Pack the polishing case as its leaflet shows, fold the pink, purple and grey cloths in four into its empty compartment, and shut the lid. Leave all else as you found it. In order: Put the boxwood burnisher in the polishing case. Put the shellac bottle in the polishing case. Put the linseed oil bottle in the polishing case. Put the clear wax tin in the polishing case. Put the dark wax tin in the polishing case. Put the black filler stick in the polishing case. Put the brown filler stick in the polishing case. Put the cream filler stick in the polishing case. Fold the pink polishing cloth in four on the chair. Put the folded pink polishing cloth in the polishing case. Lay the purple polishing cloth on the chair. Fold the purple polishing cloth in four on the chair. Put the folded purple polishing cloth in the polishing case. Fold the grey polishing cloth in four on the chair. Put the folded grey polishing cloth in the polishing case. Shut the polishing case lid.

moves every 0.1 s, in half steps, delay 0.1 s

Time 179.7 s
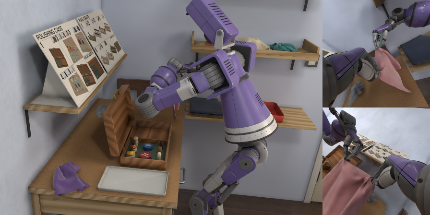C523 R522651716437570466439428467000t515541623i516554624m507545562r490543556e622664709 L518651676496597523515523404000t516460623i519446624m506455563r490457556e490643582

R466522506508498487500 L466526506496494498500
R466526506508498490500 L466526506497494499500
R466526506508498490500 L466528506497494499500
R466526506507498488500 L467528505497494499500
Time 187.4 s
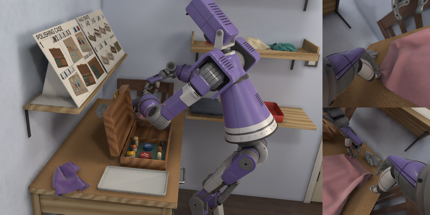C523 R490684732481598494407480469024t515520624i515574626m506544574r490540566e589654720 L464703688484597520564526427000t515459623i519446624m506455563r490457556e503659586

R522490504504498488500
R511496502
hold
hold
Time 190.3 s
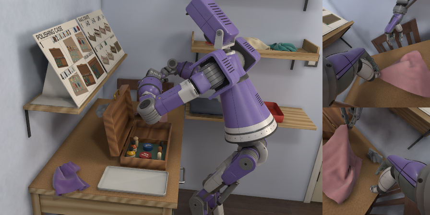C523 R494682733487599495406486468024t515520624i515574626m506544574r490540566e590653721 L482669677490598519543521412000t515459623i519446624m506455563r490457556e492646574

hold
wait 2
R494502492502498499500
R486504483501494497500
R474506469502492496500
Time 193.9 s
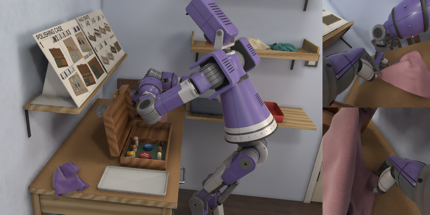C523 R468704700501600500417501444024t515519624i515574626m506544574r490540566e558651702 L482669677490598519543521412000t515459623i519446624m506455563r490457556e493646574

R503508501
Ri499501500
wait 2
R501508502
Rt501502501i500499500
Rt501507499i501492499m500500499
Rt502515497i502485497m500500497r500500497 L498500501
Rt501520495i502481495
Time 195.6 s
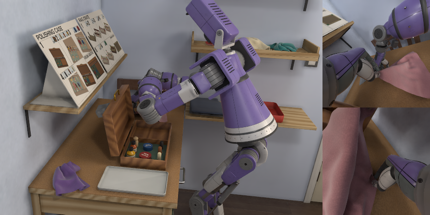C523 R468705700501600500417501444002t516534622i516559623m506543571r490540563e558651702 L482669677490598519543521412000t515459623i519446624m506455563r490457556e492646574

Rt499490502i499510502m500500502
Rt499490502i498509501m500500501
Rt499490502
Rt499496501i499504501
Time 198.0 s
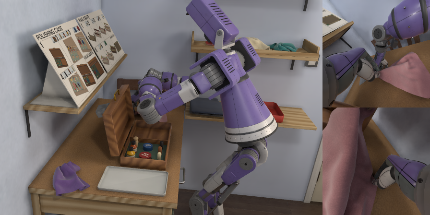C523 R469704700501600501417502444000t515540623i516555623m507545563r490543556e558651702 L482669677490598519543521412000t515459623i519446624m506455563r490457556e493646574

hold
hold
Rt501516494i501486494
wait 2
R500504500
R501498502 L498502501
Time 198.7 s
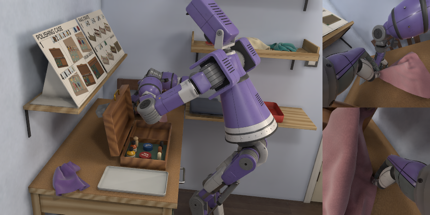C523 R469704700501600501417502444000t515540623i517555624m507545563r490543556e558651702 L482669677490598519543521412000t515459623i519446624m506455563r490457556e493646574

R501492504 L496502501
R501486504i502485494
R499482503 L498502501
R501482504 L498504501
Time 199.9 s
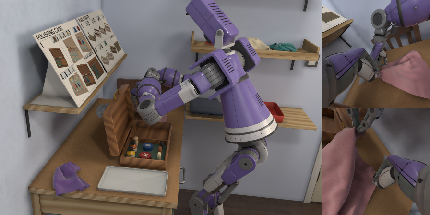C523 R470694706497600499413497450000t515540623i516555624m507545563r490543556e564652708 L479671678491598518544521412000t515459623i519446624m506455563r490457556e493647574

R506480530497516509500t503516494 L492510503500498500500
R507482529497514509500 L492510503
R506482530495514511500 L491510501500498500500
R507482529495516511500e528506517 L491510501
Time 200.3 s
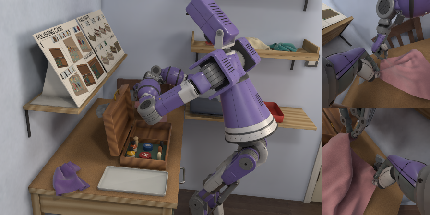C523 R471690712489599498409489461000t515541623i516555624m507545563r490543556e570654711 L477674678490598518545521413000t515459623i519446624m506455563r490457556e493648574

R507480529497516509500t503517493i503484493 L492510503500498500500
R506482527497514509500 L492508503
R506482530497514509500 L492510503500498500500
R507480529497514509500 L492510503
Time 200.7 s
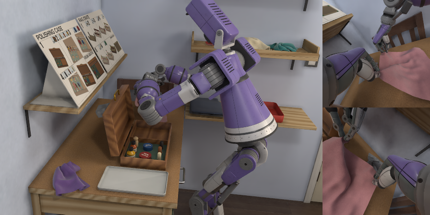C523 R473685718481598496406481472000t515541623i516555624m507545563r490543556e575655713 L476675679490598518546521414000t515459623i519446624m506455563r490457556e494648575

R507480529495516511500 L491510504500498500500
R506482527495516511500 L492508503
R506482527497514509500 L492508503500498500500
R504486524497512507500 L491508501
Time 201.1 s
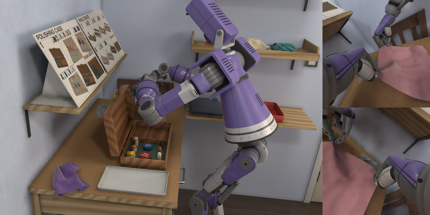C523 R474681725473596496405473484000t515541623i516555624m507545563r490543556e580656714 L474678679490598518547521414000t515459623i519446624m506455563r490457556e494649576

R504490517499510506500 L494506502
R502494511
R501498504498502501500
R500498500
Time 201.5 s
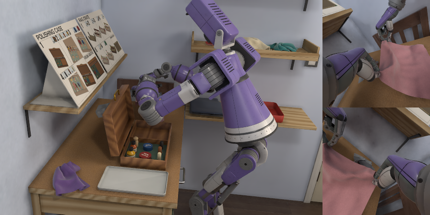C523 R474679728469595497405469489000t515541623i516555624m507545563r490543556e581656715 L473679680490598518547521414000t515459623i519446624m506455563r490457556e494649576

R499500498500500500500
hold
R500500500
hold
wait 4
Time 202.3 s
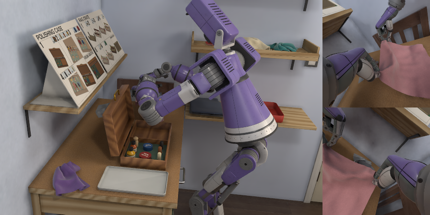C523 R474679728469595497405469490000t515541623i516555624m507545563r490543556e581656715 L473679680490598518547521414000t515459623i519446624m506455563r490457556e494649576

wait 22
R502504499 L503504501
R504506499 L507506500497504502500
R507510500499502503500 L516510502496508505500
R509514499499502506500 L523512501493510507500
R513518498 L527514501490510507500
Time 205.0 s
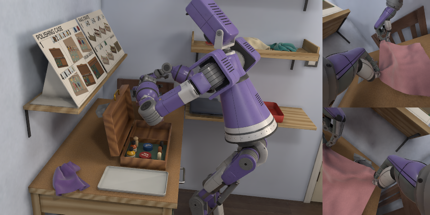C523 R475680728468595497406468491000t515541623i516555624m507545563r490543556e584658714 L475680680488598516544520412000t515459623i519446624m506455563r490457556e494649576

R516516499501502504500 L527512501491510508500
R519514499501502504500 L527512501493510507500e498498504
R522512500499502506500 L528512503493508507500
R523510499499502506500 L528508503491508508500
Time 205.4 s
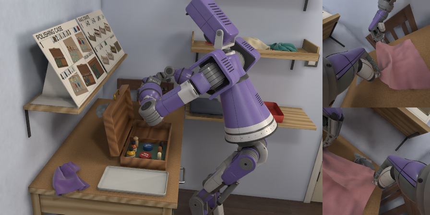C523 R479684727465594497407465492000t515541623i516555624m507545563r490543556e589661713 L481683680483598511536516408000t515459623i519446624m506455563r490457556e494650578

R526508502 L531508503491508508500
R528506503499502503500 L531506503492508510500
R530506501499502506500 L531508503492506510500
R529508500499502506500 L530508501491506508500
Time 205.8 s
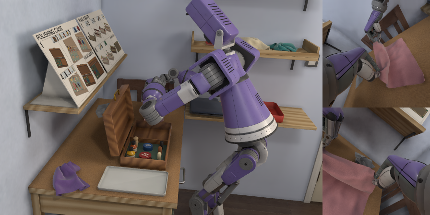C523 R485685727462592497408462493000t515541623i517555624m507545563r490543556e597663713 L487685680476597506529513405000t515459623i519446624m506455563r490457556e495651580

R528508503499502506500 L530508501491508508500
R527510501 L528510503491508508500
R527512501499502503500 L527512501492506510500
R527514501501502504500 L528514503494506509500
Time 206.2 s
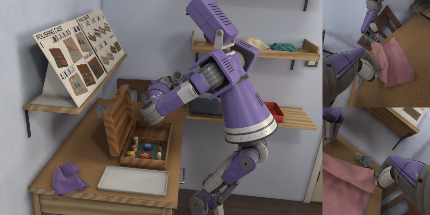C523 R491687728458591498409458495000t515541623i517555624m507545563r490543556e604664712 L493687680470595502524509403000t515459623i519446624m506455563r490457556e497652583

R524516500501502504500 L526516502494506509500
R524516500 L526518502494506509500
R524518500499500503500 L526518502494508509500
R524520500499502506500 L526520502494508509500
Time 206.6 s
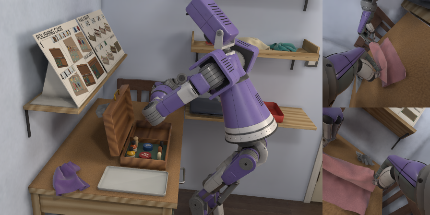C523 R496690728456590498410456496000t515541623i517555624m507545563r490543556e610665710 L499690680463593499519507402000t515459623i519446624m506455563r490457556e499654585

R523518501 L523520501494506509500
R523518501499502503500 L523520501494506509500
R521520503499502503500 L523520501494506509500
R522522500499500503500 L522522500496506508500e506504508
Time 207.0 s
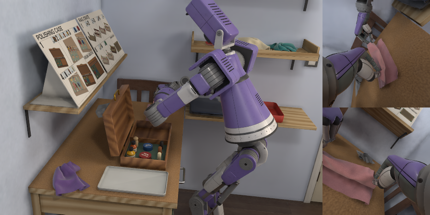C523 R501695728453588499412453497000t515541623i517555624m507545563r490543556e616666708 L504694681457590497513503401000t515459623i519446624m506455563r490457556e501656588

R520522501501500504500 L522522500497506507500
R520522501501502504500 L520522501497506507500
R518522502499502503500 L520522501495506506500
R513514501 L513516501496504505500
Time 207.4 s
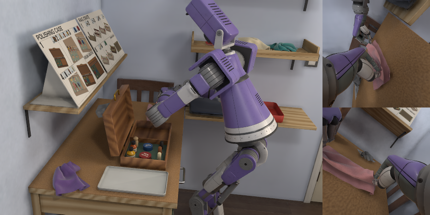C523 R506699728451587499413451498000t515541623i517555624m507545563r490543556e620666707 L508699680452588497508501400000t515459623i519446624m506455563r490457556e503658589

R507510500 L507510500
L504506499
hold
R500500500
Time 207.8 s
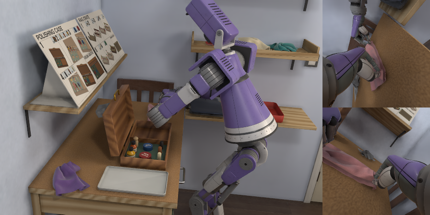C523 R507701728450587499413450498000t515541623i517555624m507545563r490543556e621666707 L509701680450587497507500400000t514459623i519446624m506455563r490457556e503659590

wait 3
Rt503516494
Rt502511496i502489496m500500502r500499502 Lt502490496i499511495m500500502r500501502
R500498500t501500499i500498499m500500504r500499505 L500498500t501500500i498501499m500501507r500502506
R498498501t500493501i499505501m500498508r500498509 Lt501507502i497494501m500501507r500503507
R498498501t500492501i499506501m499499508r500498508 Lt502508502i499494501r500502507
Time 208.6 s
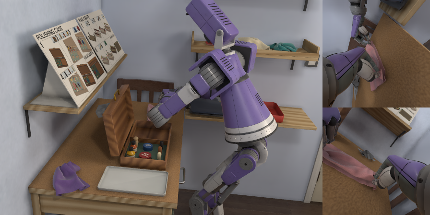C523 R507701728450587499413450498000t515539623i516556624m507544567r490541561e621666707 L510701680450587497507500400000t514461623i517445624m506456569r490460561e503659590

Ri499506501r500499505 Lt501507501i499494501m500500502r500500505
Rt500495501i499504501m500500502 Lt500504500m500500502
Ri499503500m500500502 Lt500503500i499497500m500500502
R499498498 Lm500500502
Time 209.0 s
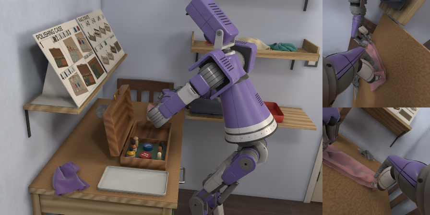C523 R507701728450587499413450498006t515532624i515562626m506543573r490540566e621666707 L510701680450587497507500400006t515468624i516439625m506456572r490460566e503659590

Ri500501500 Lm500500502
Rt500498500i500502500 Lt500503500i500497500
Rt500497500i500503500 Lt500503500i500496500
R498500501t500497500 L500498500i500497500
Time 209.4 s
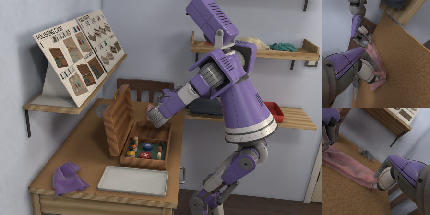C523 R507700728450587499413450498009t515530625i515564625m506543574r490540566e621666707 L510701680450587497507500400010t515471624i515436625m507456574r490460566e503659590

hold
Rt500498500i499502500 Lt500503500i499497500
R500498500t500497500i499503500
Li500498500
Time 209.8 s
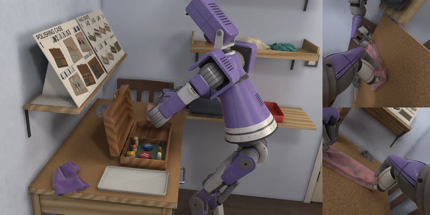C523 R506700728450587499413450498013t515527625i515567625m506543574r490540566e621666707 L510701680450587497507500400014t515474624i515432625m507456574r490460566e503659590

Ri500502500
Rt500498500 Lt500502500i500499500
Ri500501500
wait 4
L500494500
L500488500
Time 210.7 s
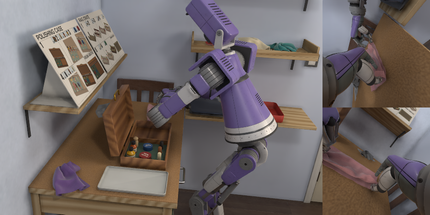C523 R506700728450587499413450498017t514524625i515569625m506543574r490540566e621666707 L510701680450587497507500400017t515476624i515431625m507456574r490460566e503658590

L499482498
L499474498
L499470496
L498470494
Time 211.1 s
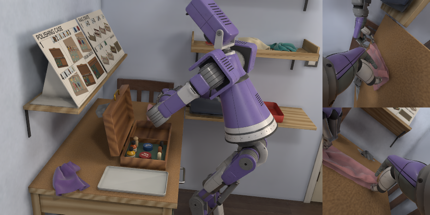C523 R506700728450587499413450498017t514524625i515569625m506543574r490540566e621666707 L509696680451587497507500400017t515476624i515431625m507456574r490460566e502657590

L499472491500500493500
L495474486502500484500
L492478481504500478500
L493482478506502474500e481482462
